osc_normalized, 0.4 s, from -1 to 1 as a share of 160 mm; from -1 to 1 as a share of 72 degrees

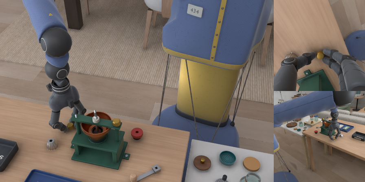R 691 -345 22, 0 0 -100, -94 35 0, 21, tips 0 -22 176, 15 21 178, -15 21 178. Camera 1332 227 925, -68 -31 -67, -41 91 0

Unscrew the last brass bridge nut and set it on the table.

[0.004, 0.003, 0.131, 0.000, 0.000, 0.000, 0.67, 0.000, -0.008, 0.001, 0.000, 0.006, 0.000, 0.000, 0.007, 0.000]
